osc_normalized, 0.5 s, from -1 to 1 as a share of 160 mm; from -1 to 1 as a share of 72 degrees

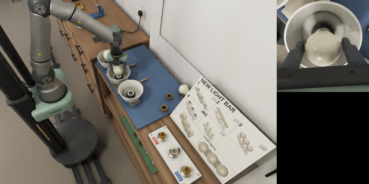R 441 -92 111, 0 0 -100, 85 -52 0, 69. Base. Camera 147 -887 953, 30 55 -78, 88 -47 1

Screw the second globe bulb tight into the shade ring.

[0.000, 0.002, -0.002, -0.001, -0.001, 0.822, -0.26, 0.000, 0.000, 0.000]
